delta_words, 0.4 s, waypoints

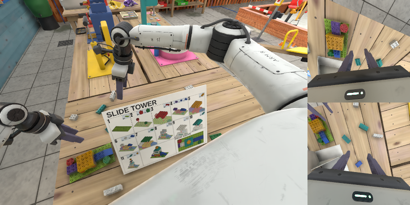R -150 416 420, -21 98 2, 8 0 100, 70. L -343 523 241, 19 96 20, -74 0 68, 45. Base. Head -29 50. Camera 612, 0 77 64, 100 0 0

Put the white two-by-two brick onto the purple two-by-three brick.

R right 0 tipaway 0 L left 79 down 6 away 101 tipaway 5 ccw 26 tipright 2 B500500500
